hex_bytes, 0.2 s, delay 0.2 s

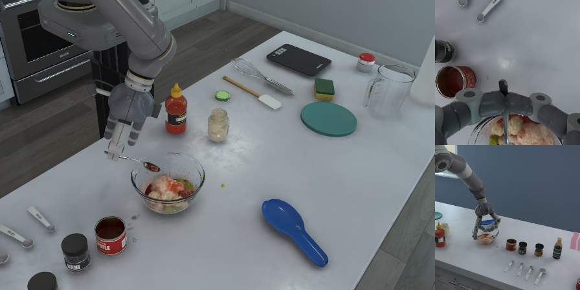R -194 681 787, -31 91 -26, -4 26 96, 0, tips 0 -14 158, 30 100 174, 0 7 160, -30 105 172. Camera 831, 4 63 78, 100 -7 0

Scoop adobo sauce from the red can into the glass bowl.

7A07F57648BF9E4710FFC800800800800800800800800800800800800
